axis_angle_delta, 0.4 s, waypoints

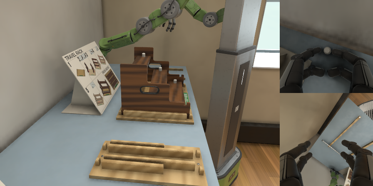R 467 -92 310, 29 7 -95, -93 25 -27, 82, tips 18 -49 146, 18 49 147, -18 49 147, -18 -49 147. L 599 515 4, 14 48 -87, 83 -53 -15, 26, tips 18 21 137, 18 -22 146, -18 -11 109, -18 11 108. Base. Camera -570 1221 458, 65 -66 -38, -71 -70 0

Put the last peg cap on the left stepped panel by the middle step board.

right position: -0.1 0.0 0.0; gripper: 8.2; thumb: 0.0 -0.1 0.0; index: 0.0 0.0 0.0; middle: 0.0 0.0 0.0; ring: 0.0 -0.1 0.0
left position: 0.0 0.0 0.1; rotation: -0.29 -0.94 -0.18 0.1; gripper: 2.1; index: 0.0 0.8 -0.2; middle: 0.0 -0.1 0.0; ring: 0.0 0.0 0.0
base: 0.0 0.0 0.0
